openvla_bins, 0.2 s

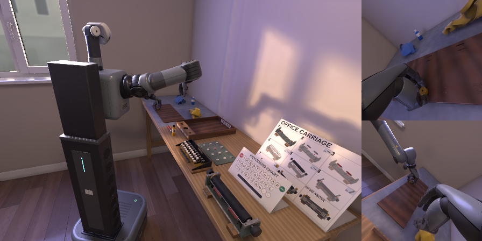R 17 -204 1414, -3 91 40, -48 -37 80, 27, tips 16 25 123, 25 69 125, 6 69 124, -13 40 67. L -218 -112 1703, -4 91 42, -62 30 -72, 14, tips 17 -31 123, 25 -64 125, 6 -60 124, -13 -41 60. Base. Camera 630, 5 -91 -41

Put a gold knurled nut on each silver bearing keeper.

121 127 136 128 129 128 73 128 128 128 128 128 128 128 128 128 128 128 128 129 118 123 128 128 128 0 128 128 128 128 128 128 128 128 128 128 128 127 128 128 128
